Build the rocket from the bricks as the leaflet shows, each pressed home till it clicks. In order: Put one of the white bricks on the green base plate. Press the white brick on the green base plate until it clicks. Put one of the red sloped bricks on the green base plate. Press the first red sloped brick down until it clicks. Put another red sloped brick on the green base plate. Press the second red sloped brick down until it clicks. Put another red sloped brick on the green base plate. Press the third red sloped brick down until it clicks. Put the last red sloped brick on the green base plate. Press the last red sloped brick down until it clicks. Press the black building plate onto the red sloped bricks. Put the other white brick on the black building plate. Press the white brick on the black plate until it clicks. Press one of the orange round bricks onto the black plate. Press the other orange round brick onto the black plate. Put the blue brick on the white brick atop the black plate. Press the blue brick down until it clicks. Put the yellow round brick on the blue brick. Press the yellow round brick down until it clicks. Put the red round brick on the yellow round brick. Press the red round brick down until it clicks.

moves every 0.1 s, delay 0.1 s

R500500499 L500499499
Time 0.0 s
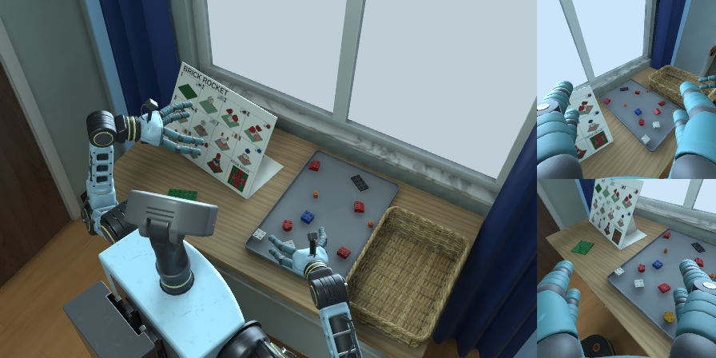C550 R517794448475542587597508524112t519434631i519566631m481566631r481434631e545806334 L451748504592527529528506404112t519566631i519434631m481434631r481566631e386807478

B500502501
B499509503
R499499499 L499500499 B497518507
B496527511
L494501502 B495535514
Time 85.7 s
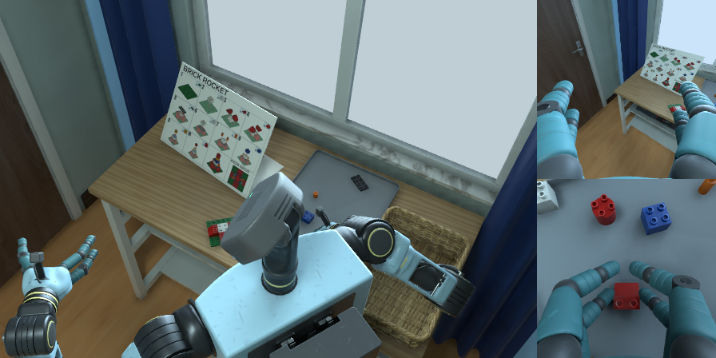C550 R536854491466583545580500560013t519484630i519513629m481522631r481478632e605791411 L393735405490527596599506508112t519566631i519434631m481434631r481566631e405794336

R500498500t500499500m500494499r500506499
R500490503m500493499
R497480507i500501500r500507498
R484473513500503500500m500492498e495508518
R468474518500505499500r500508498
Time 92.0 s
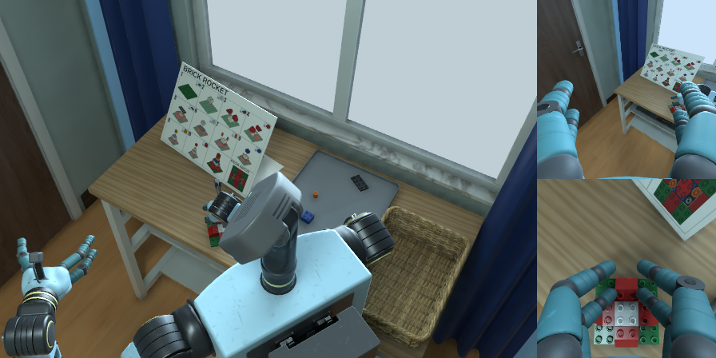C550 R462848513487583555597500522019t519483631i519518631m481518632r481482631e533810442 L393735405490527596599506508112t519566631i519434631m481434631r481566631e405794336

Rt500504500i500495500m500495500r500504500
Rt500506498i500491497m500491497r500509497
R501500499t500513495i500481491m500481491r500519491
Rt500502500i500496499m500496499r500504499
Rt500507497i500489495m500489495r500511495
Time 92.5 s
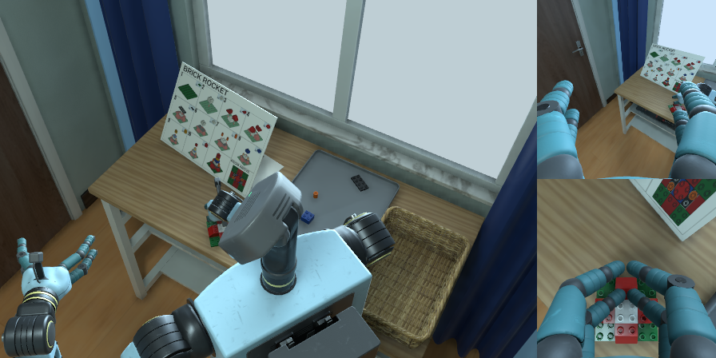C550 R462847513488583554598500522000t519493629i519506629m481506629r481493629e533810442 L393735405490527596599506508112t519566631i519434631m481434631r481566631e405794336

R501501500t500497502i500503502m500503502r500497502
Ri500505502m500505502r500496502
R501503500i500506502
R501505500
R501507500i500502501m500501501
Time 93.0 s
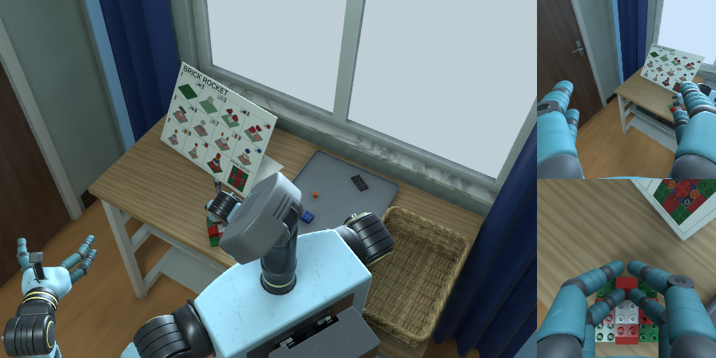C550 R462848513488583554598500522003t519490631i519509630m481510630r481490631e533810442 L393735405490527596599506508112t519566631i519434631m481434631r481566631e405794336

R501508501
R501510502
R501510502r500499501
R501509502m500501501
R501508502
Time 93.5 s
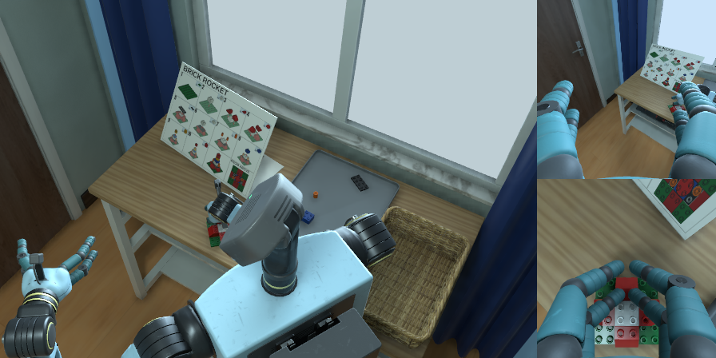C550 R462849513487583555597500522004t519490631i519511631m481510630r481490630e533810442 L393735404490527596599506508112t519566631i519434631m481434631r481566631e405794336

R501502501
R502497501
R501495500
Rr500498501
Rr500500501
Rr500501500
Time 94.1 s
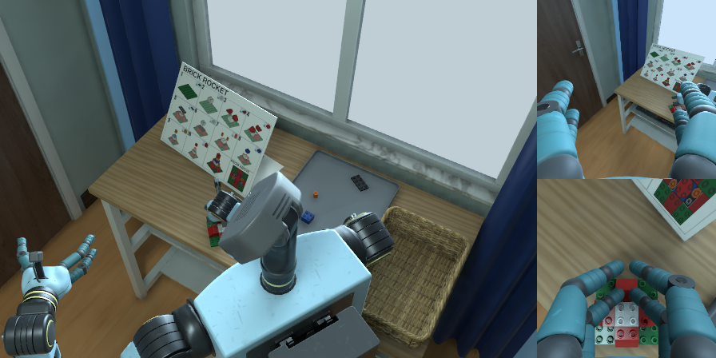C550 R461849514488583554598500522004t519490631i519511631m481511631r481489631e533810442 L393735405490527596599506508112t519566631i519434631m481434631r481566631e405794336

Rr500501500
Rt500499500r500500499
Rt500491502i500508502m500508502r500492502
Rt500474505i500526505m500526505r500474505
Rt500459503i500544503m500544503r500456503
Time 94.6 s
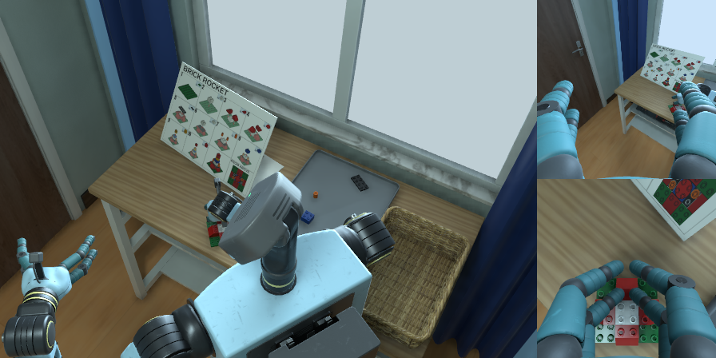C550 R462848513488583554598500522007t519488631i519512631m481512632r481489632e533810442 L393735405490527596599506508112t519566631i519434631m481434631r481566631e405794336

Rt500456498i500547498m500547498r500452498
Rt500467495i500535495m500535495r500465495
R502500500
Rr500492497
hold
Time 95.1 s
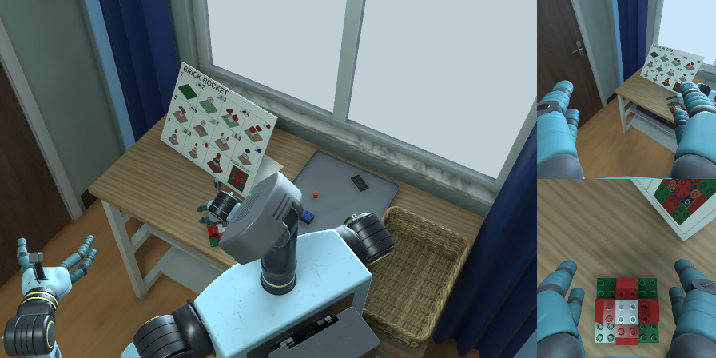C550 R462848513488583554598500522111t519436632i519563632m481563632r481437632e533810442 L393735405490527596599506508112t519566631i519434631m481434631r481566631e405794336

R503499501t500506500i500495499m500495499r500504499
R513499505t500512500i500488500m500489500r500511500
R526500510501499500500t500512500i500488500m500489500r500512500e521504503
R544501517502498500500t500511500i500488500m500489500r500511500e536506503
R556501522502497501500t500511500i500489500m500490500r500511500e545506503
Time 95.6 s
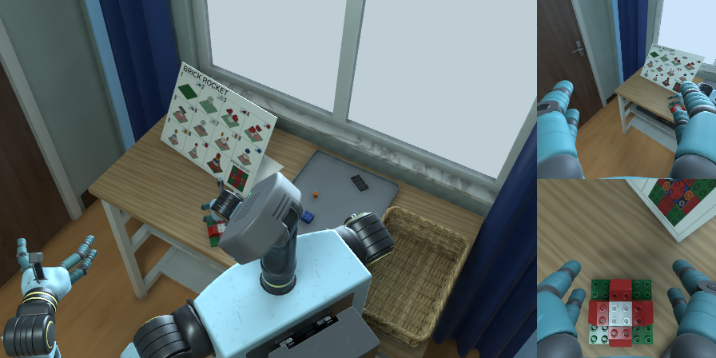C550 R465848515487583555597500522095t519445631i519556631m481557632r481443631e536811442 L393735405490527596599506508112t519566631i519434631m481434631r481566631e405794336

R563500525502496501500t500512495i500489496m500490499r500511497e549504502
R565500526501496501500t500511489i500489490m500490494r500511492e549501502
R566500526502496500500t500517482i500485485m500489488r500513486e548498503
R566500526502497500500t500514485i500485484m500484482r500516483e548495502
R566500526502497500500t500507493i500488488m500486485r500513486
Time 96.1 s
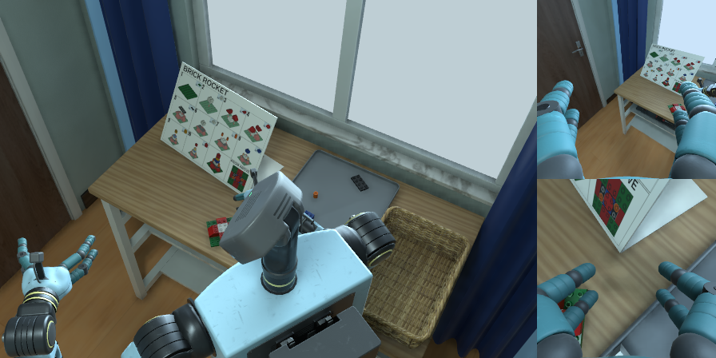C550 R490849525483581556596501528059t519463621i519539624m481542627r481460625e556812443 L393735405490527596599506508112t519566631i519434631m481434631r481566631e405794337

R566500526502496500500t500503496i500495494m500492491r500505494
R566499526502496500500i500497496m500496495r500503496
R566499526502496500500t500502499i500498500m500499500r500502500
R566498527502497501500t500505498i500492497m500492497r500509496e539482505
R566498527501497501500t500502499i500498499m500497499r500502499
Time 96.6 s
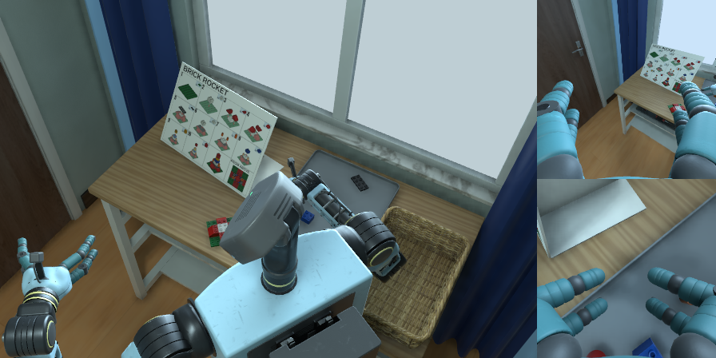C550 R518849537480580557594500533038t519473612i519527612m481528613r481472612e575808444 L393735405490527596599506508112t519566631i519434631m481434631r481566631e405794336

R566498526502497501500t500504498i500494497m500493497r500506498
R566498526502496500500t500498500i500504500m500503499r500497500
R566497526502496500500m500503500
R566497526502496500500t500497501
R565497525502497501500
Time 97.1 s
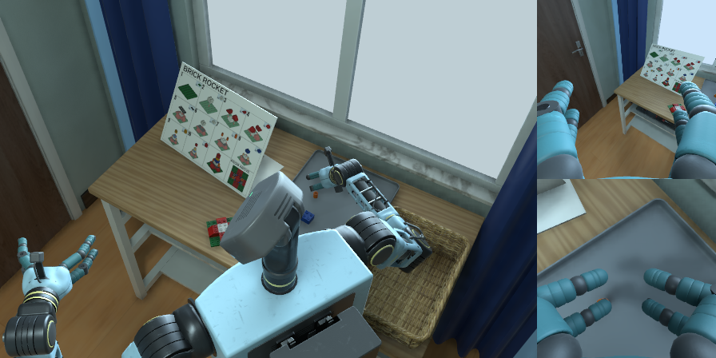C550 R547848548476578558592500539034t519475611i519525611m481525611r481475611e589799446 L393735405490527596599506508112t519566631i519434631m481434631r481566631e405794336

R562498524502497501500
R551502519
R536506514
R520506507
R509503502501500499500
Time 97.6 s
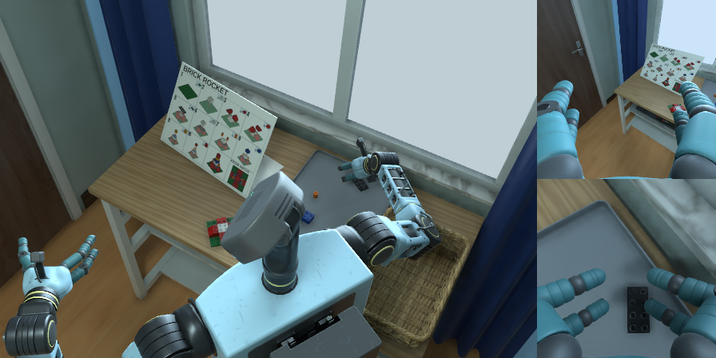C550 R571849558472577558590501543037t519473611i519527611m481527611r481474611e593793451 L393735405490527596599506508112t519566631i519434631m481434631r481566631e405794336

hold
hold
R500500499500500500500
hold
hold
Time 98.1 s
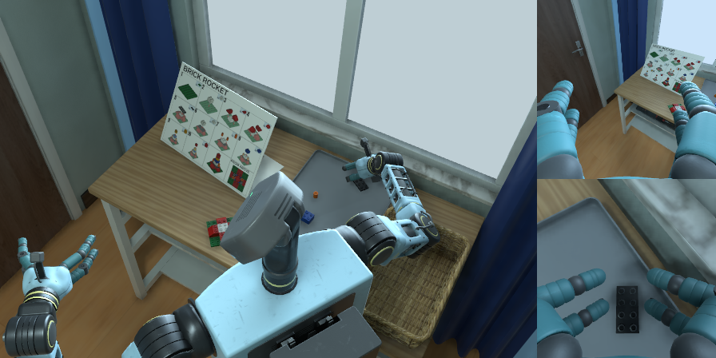C550 R573850559472576558590500543037t519473611i519527611m481527611r481474611e593793452 L393735405490527596599506508112t519566631i519434631m481434631r481566631e405794336

R499509499
R500519499
R500526498
R500525498
R500516498
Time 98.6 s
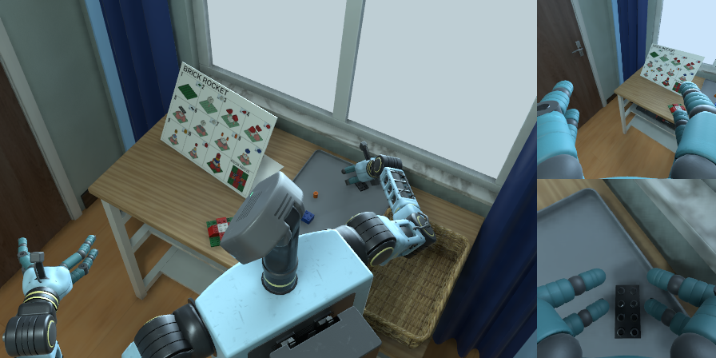C550 R573855559472576558590500543037t519473611i519527611m481527611r481474611e590794453 L393735405490527596599506508112t519566631i519434631m481434631r481566631e405794336

hold
hold
hold
hold
Rt500504498i500496498m500496498r500504498
Rt500510498i500490498m500490498r500509498
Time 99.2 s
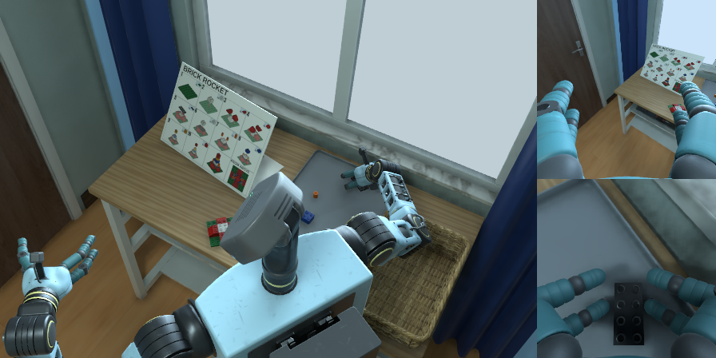C550 R573859559472576558590500543037t519473611i519527611m481527611r481474611e588795453 L393735405490527596599506508112t519566631i519434631m481434631r481566631e405794336

Rt500501499i500498499m500498499r500502499
Rt500506496i500490495m500490495r500510495
Rt500506495i500490493m500489493r500511493
Rt500506497i500491495m500490495r500510495
Rt500502500i500497500m500495499r500505499
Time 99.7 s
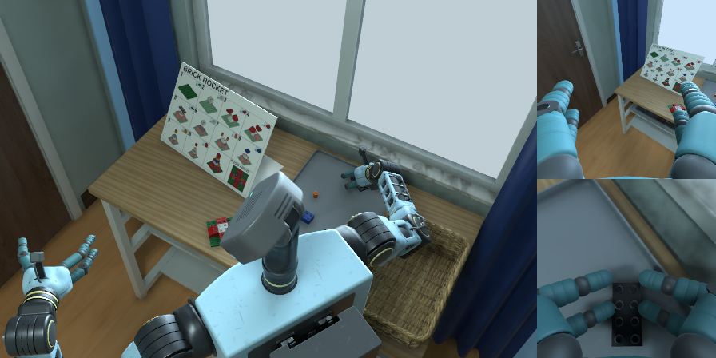C550 R573859559472576558590500543019t519482607i519517607m481518607r481482607e588795453 L393735405490527596599506508112t519566631i519434631m481434631r481566631e405794336

Rm500495498r500506498
Rt500501500i500500502m500494498
Rt500503499i500497499m500492496r500508496
R500501500500500500500i500496498m500491496r500509496
R500497500t500503499i500496498m500490496r500510496
R500492500t500497503i500505504m500498501r500501501
R500482500m500498501r500502501
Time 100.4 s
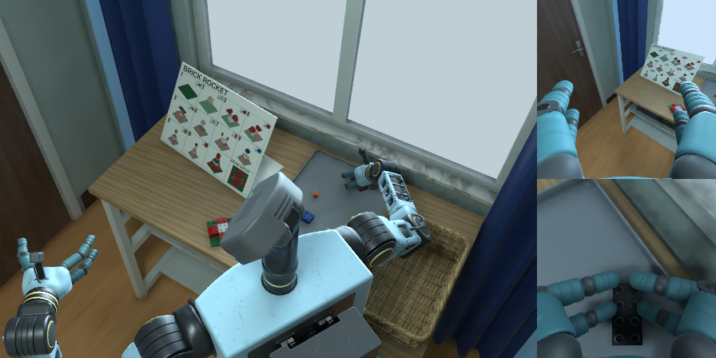C550 R573859558473577558590500543008t519487606i519510605m481518608r481482608e588795453 L393735405490527596599506508112t519566631i519434631m481434631r481566631e405794336

R496473498500498500500e515491495
R481471490500493500500t500499501m500498500e516491493
R464474483500488500500m500497499
R450483476500484501500i500501500r500503499
R443491474500481501500
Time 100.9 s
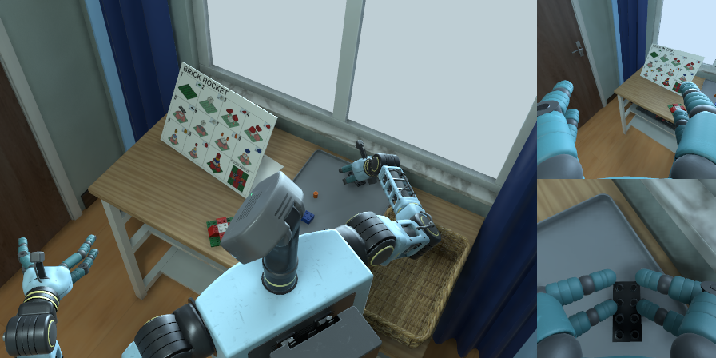C550 R567849556469577556588500548017t519483609i519516609m481518610r481482610e594792451 L393735405490527596599506508112t519566631i519434631m481434631r481566631e405794336

R440497472500480501500
R440499472500479500500m500496498
R440500471500479501500r500504498
R440500471500479501500
R440499471499480501500r500504497
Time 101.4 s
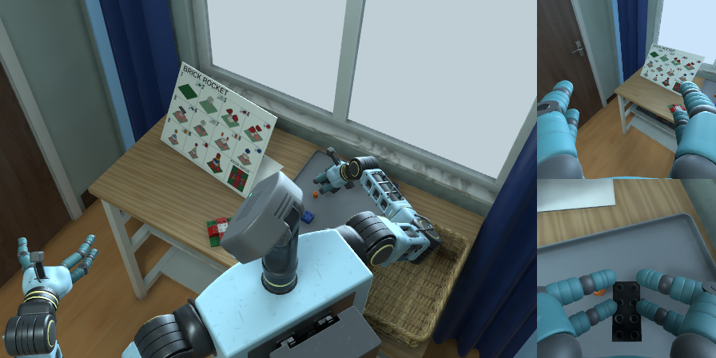C550 R542847545455577546571499571017t519483609i519517609m481518610r481482610e593795448 L393735405490527596599506508112t519566631i519434631m481434631r481566631e405794336

R440499471499480501500m500496497
R440499471500480500500r500505497
R440499471500479501500m500495497r500505497
R441499471500479501500m500495497
R441499470500479501500
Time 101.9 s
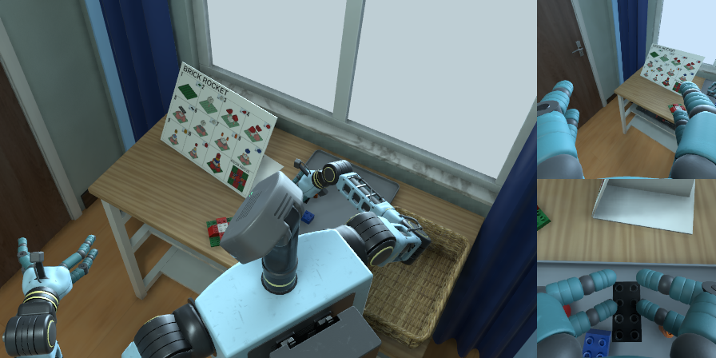C550 R516847532444577531547499588017t519483609i519517609m481518610r481482610e587798451 L393735405490527596599506508112t519566631i519434631m481434631r481566631e405794336

R441499470500479500500r500505496
R441499470500480500500m500494496r500506496
R441499470499480500500
R441498471499480501500
R442498471500479501500
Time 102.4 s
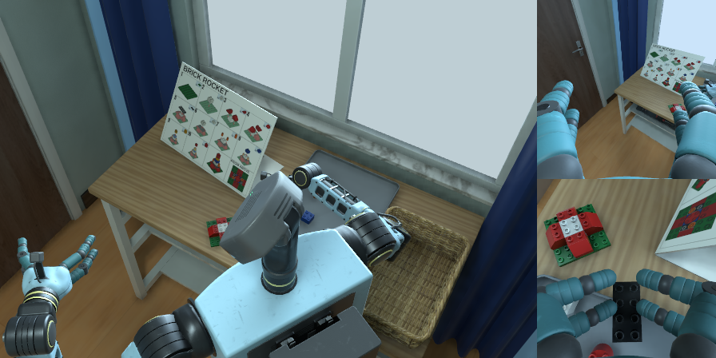C550 R490848519437577512519500598017t519483609i519517609m481518610r481482610e575801455 L393735405490527596599506508112t519566631i519434631m481434631r481566631e405794336

R442499470500479501500m500493496
R443499470500480501500r500507496
R446499472500481500500m500493495
R457503477500485500500
R470507484500489500500
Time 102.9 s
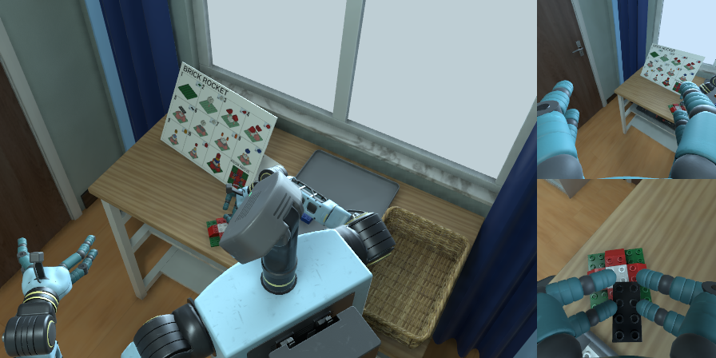C550 R465848506436577492488500599017t519483609i519517609m481518610r481482610e558803460 L393735405490527596599506508112t519566631i519434631m481434631r481566631e405794336

R484507491m500492495r500508495
hold
hold
hold
hold
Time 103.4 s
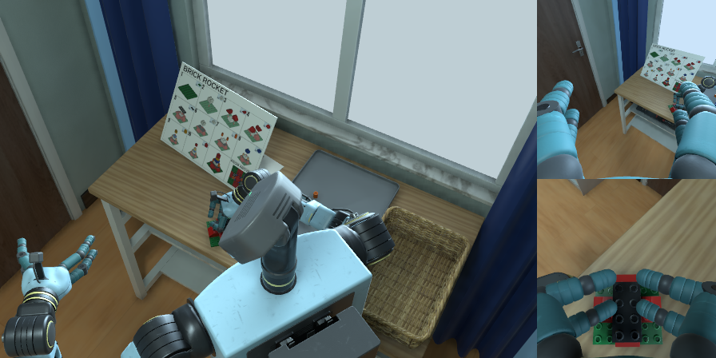C550 R457850502437577486479500598017t519483609i519517609m481518610r481482610e550802461 L393735405490527596599506508112t519566631i519434631m481434631r481566631e405794336

R502503499501500499500m500491495r500509495
R502506500501500498500
R502507500m500491494
R501505500r500509494
R501504499
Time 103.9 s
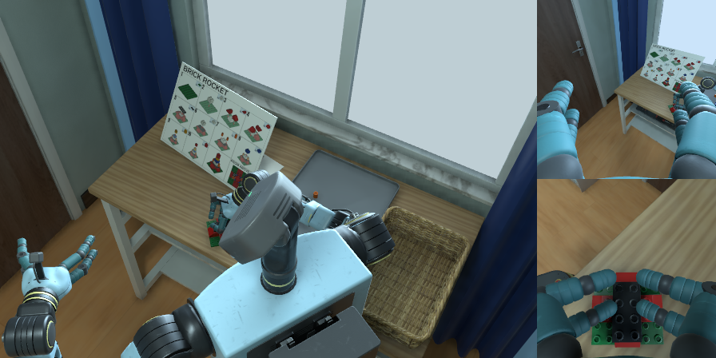C550 R457852502439578487479500598017t519483609i519517609m481518610r481482610e550802461 L393735405490527596599506508112t519566631i519434631m481434631r481566631e405794336

R501503499m500490494r500510494
hold
hold
R501503500
R501506500m500489493
R501509500r500511493
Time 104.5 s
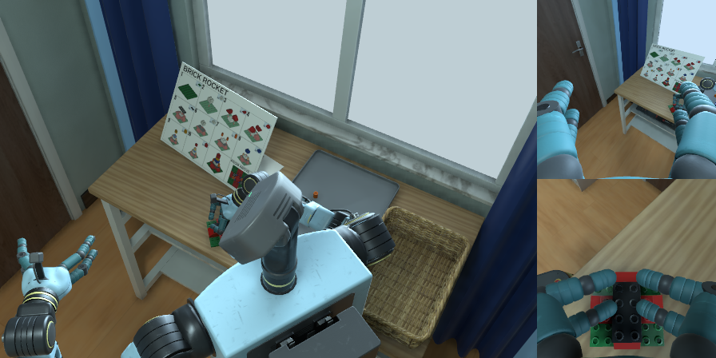C550 R457853502439578487479500598017t519483609i519517609m481518609r481482610e549802461 L393735405490527596599506508112t519566631i519434631m481434631r481566631e405794336

R502511500
R502513499
R502514500
Rm500488494r500512494
R502511500499500500500
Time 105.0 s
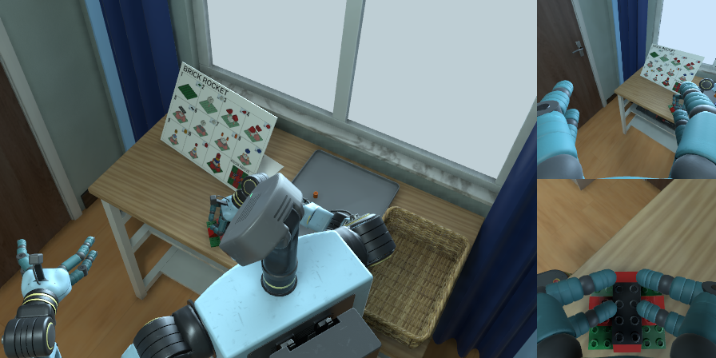C550 R457854502439578487479499598017t519483609i519517609m481518608r481482608e548802461 L393735404490527596599506508112t519566631i519434631m481434631r481566631e405794336

R502506500
R502501500m500487495r500513495
R502500500
R502500499r500513495
R502500499m500487494r500514494
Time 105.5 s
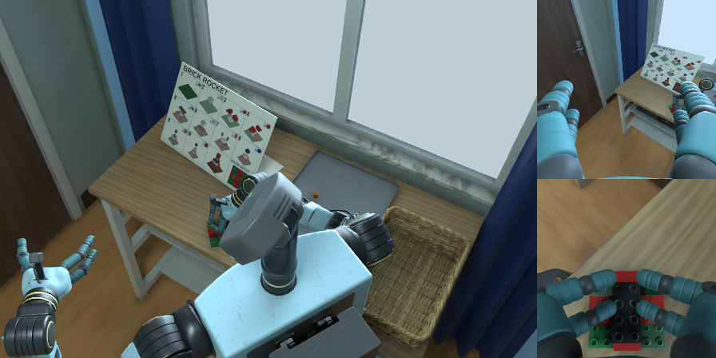C550 R457854502440579487479500598017t519483609i519517609m481518609r481482610e549802461 L393735405490527596599506508112t519566631i519434631m481434631r481566631e405794336

hold
hold
Rt500494500i500506500m500492494r500508494
Rt500491501i500509501m500496495r500504495
Rm500497495r500502495
Rm500499496r500501496
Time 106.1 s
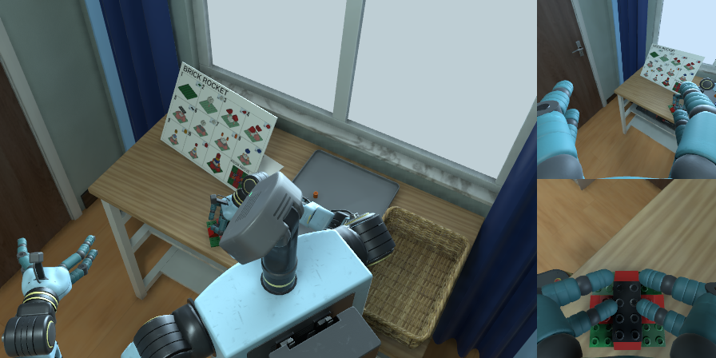C550 R457853502439578487479500598026t519479610i519521609m481518610r481482610e549802461 L393735405490527596599506508112t519566631i519434631m481434631r481566631e405794336

Rm500500497r500499497
Rm500501498r500498498
Rm500502500r500497500
Rm500505502r500495502
Rm500506503r500494503
Rm500505503r500495503
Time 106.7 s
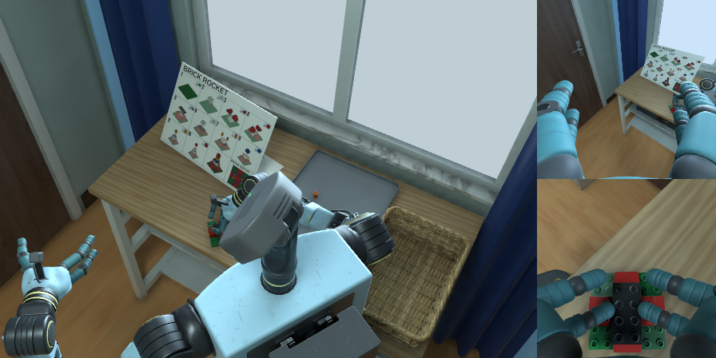C550 R457854502439578487479500598035t519475610i519525610m481520607r481479607e549802461 L393735405490527596599506508112t519566631i519434631m481434631r481566631e405794336

Rm500504503
Rm500504503r500496503
R501499500m500504502
R500490500
R501479500r500499500
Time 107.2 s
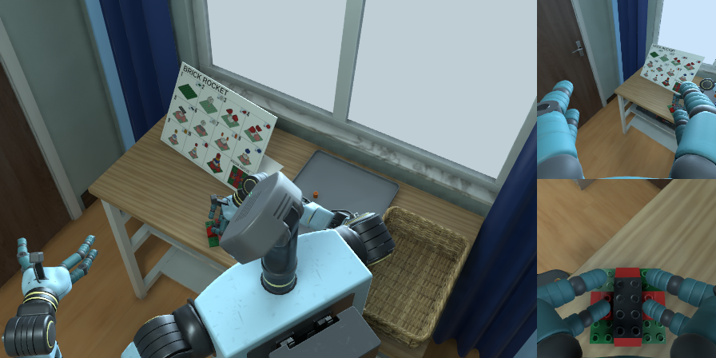C550 R457854502439578487479500598035t519475610i519525610m481525610r481474610e549802461 L393735405490527596599506508112t519566631i519434631m481434631r481566631e405794336

R501471499m500501500r500501499
R501471499m500500499
R501480499
R501490500
hold
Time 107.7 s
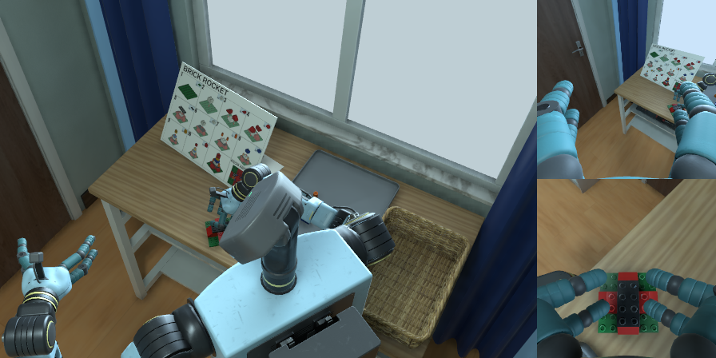C550 R457844502439578487479500598035t519474610i519525610m481526610r481474610e551801462 L393735405490527596599506508112t519566631i519434631m481434631r481566631e405794336

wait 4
R501499499
hold
hold
hold
Rt500498502i500502502m500502503r500498502
Rt500490512i500511512m500511513r500490512
Rt500476519i500525520m500525520r500475520
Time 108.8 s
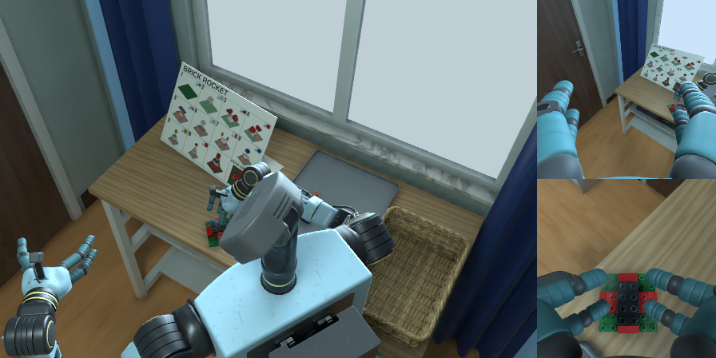C550 R457843502439578487479500598037t519473611i519526611m481526611r481473611e551801462 L393735405490527596599506508112t519566631i519434631m481434631r481566631e405794336

Rt500469518i500534519m500534519r500466519
Rt500471509i500530511m500530511r500470511
Ri500517504m500517504r500483504
Rt500492500i500509500m500509500r500491500
Rt500497500
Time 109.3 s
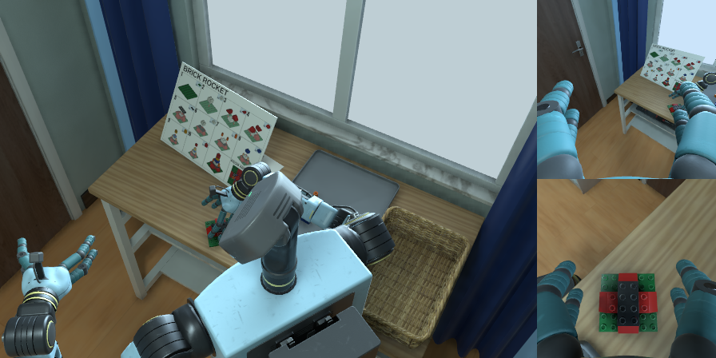C550 R457843502439578487479500598112t519435631i519564632m481564632r481436632e551801462 L393735405490527596599506508112t519566631i519434631m481434631r481566631e405794336

hold
R504500499500502500500t500512500i500489500m500489500r500511500e506499501
R510500499500506500500
R517501498500512500500t500511499r500511499
R524501497500517501500t500511499i500491499m500491499r500510499
R529501496500521501500t500512500i500490499m500490499r500510499
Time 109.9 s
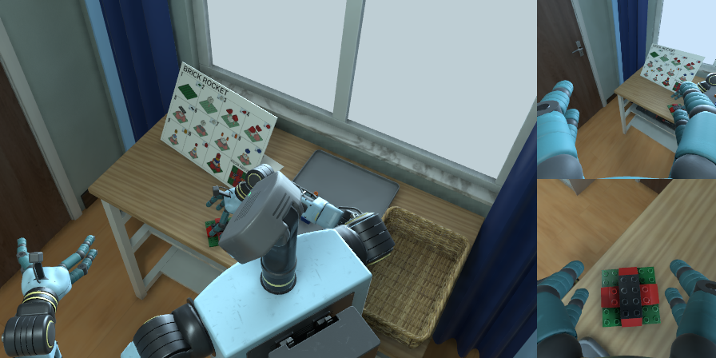C550 R460844502438578492487500599092t519447631i519555632m481555632r481446631e555802462 L393735405490527596599506508112t519566631i519434631m481434631r481566631e405794336

R532500496500522501500t500513500i500490499m500490499r500512500
R533500496500523501500t500513500i500489499m500489499r500512500
R533500496500523500500t500512500i500488500m500488500r500513500
R532500496500523500500t500510500i500487500m500487500r500512500
R532500496500523500500t500505500i500488500m500488500r500510500
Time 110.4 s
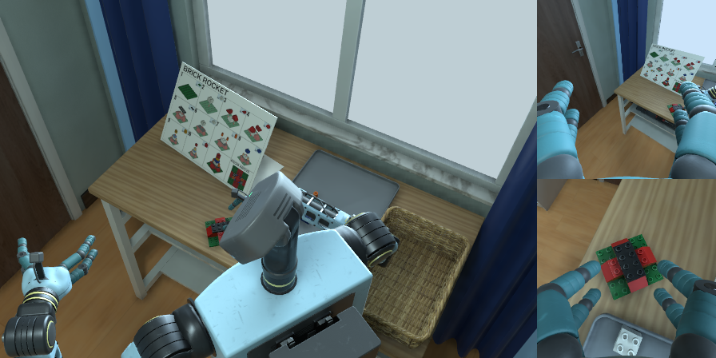C550 R474844501438578513521500598057t519466631i519539631m481539631r481462631e570805452 L393735405490527596599506508112t519566631i519434631m481434631r481566631e405794336

R532499495500523500500t500503500i500495500m500495500r500505500
R532499495500523500500i500495500m500495500r500504500
R528501496501520500500t500505499i500494499m500494499r500506499
R522506497501516500500t500501500i500498500m500498500r500502500
R515507499500510500500t500505499i500494499m500494499r500507499
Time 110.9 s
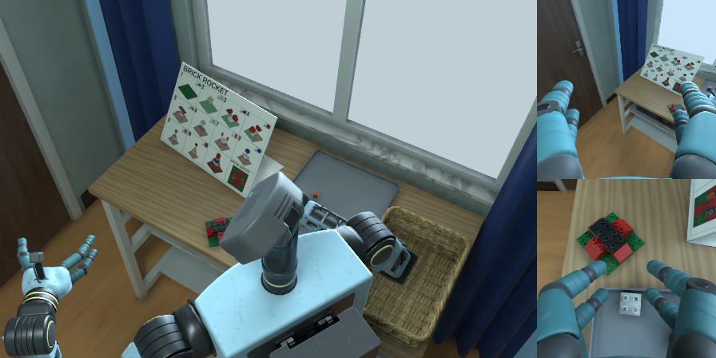C550 R487844500446577532551500586040t519472631i519529631m481529631r481472631e580807441 L393735405490527596599506508112t519566631i519434631m481434631r481566631e405794336

R508506499500505500500t500498501i500501501m500501501r500499501
R504502499500502500500r500498500
hold
Rt500499500i500501500m500501500r500498500
R501500500
R501505499
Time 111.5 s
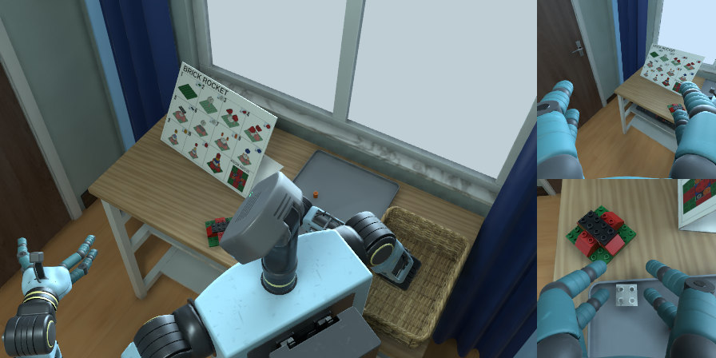C550 R490845499448577536557500582042t519471631i519529631m481529631r481471631e582807437 L393735405490527596599506508112t519566631i519434631m481434631r481566631e405794336

R502513498
R503519498
R502521498
R502517499
R501510499
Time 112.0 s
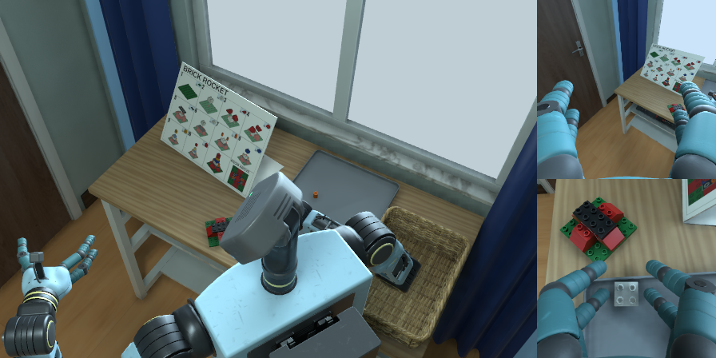C550 R490851499448577536557500582042t519471631i519529631m481529631r481471631e581808435 L393735405490527596599506508112t519566631i519434631m481434631r481566631e405794336

R501504499
hold
hold
hold
Rt500505500i500495500m500495500r500510500
hold
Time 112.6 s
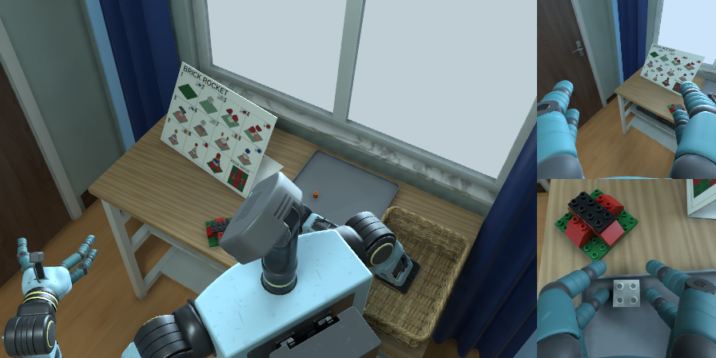C550 R490854499448577536557500582042t519471631i519529631m481529631r481471631e581808435 L393735405490527596599506508112t519566631i519434631m481434631r481566631e405794336

Rt500505500i500495500m500495500r500505500
Rt500505500i500495500m500495500r500504500
Rt500505500i500495500m500499500r500501500
Rt500501500i500499500m500498500
Rt500504498i500492497m500490497r500510497
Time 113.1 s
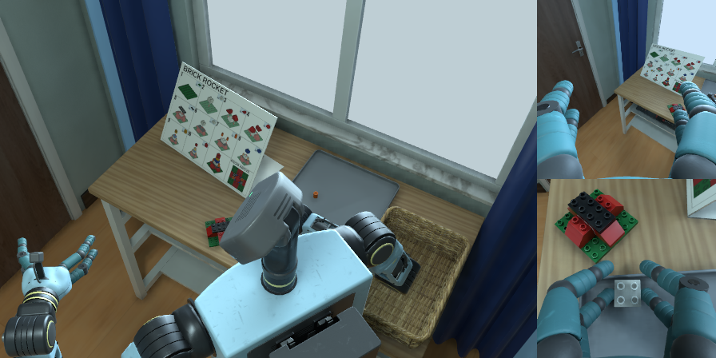C550 R490854499448577536557500582026t519479631i519521631m481524631r481478631e581808435 L393735405490527596599506508112t519566631i519434631m481434631r481566631e405794336

Rt500510496i500484494m500481494r500519493
Rt500513495i500479491m500476491r500524490
Rt500510496i500484493m500476491
Rt500503499i500494498m500479492r500521492
Rt500491504i500515507m500496500r500501500
